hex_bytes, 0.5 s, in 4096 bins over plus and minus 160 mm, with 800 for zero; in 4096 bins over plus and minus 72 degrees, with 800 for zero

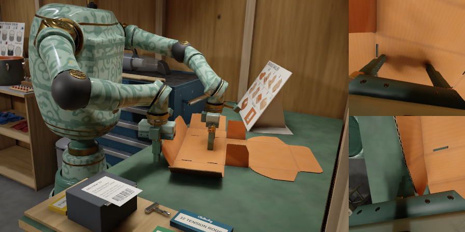R -44 424 920, 0 100 0, 99 0 -17, 0. L 155 435 1107, -1 100 0, -18 0 -98, 109. Base. Camera 450, 1 29 96, 100 -3 0

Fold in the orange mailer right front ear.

8B2BFC7FC800800800FF5800800800800800800010800800800
